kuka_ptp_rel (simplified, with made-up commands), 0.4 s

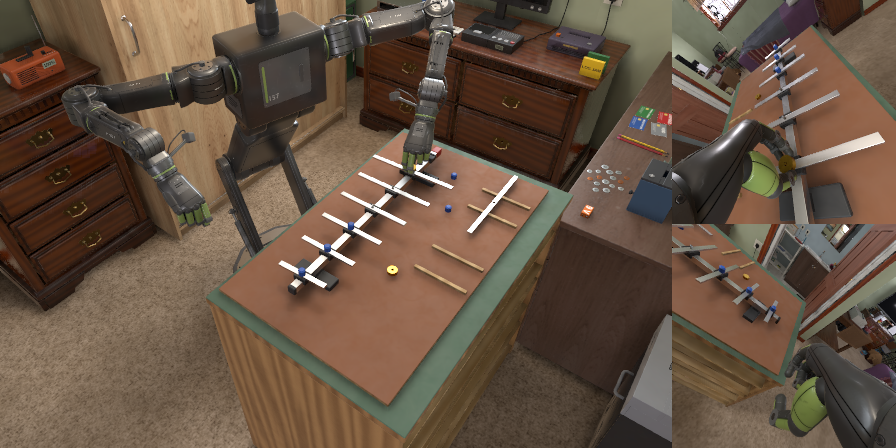R joints 88 107 -85 124 91 -56 3, 350 -420 1013, 0 0 -100, 97 26 0, 15, tips 18 26 107, 17 68 107, 6 43 74, -10 40 66, -21 39 60. L joints 115 64 -130 117 99 -33 -14, 427 213 945, 1 2 -100, -55 84 1, 19, tips 15 -30 124, 24 -63 126, 6 -65 125, -10 -42 56, -22 -41 51. Torso joints 434. Base. Camera 1346 -651 1926, -60 39 -70, 56 83 -3

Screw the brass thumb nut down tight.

R: GRIP(15.2)
L: PTP_REL {A1 -11.32, A2 -4.79, A3 13.28, A4 -13.97, A5 24.85, A6 -19.29, A7 -47.71}
L: GRIP(4.3)
L: SET_little({little_x -0.4, little_y -1.3, little_z -1.3})
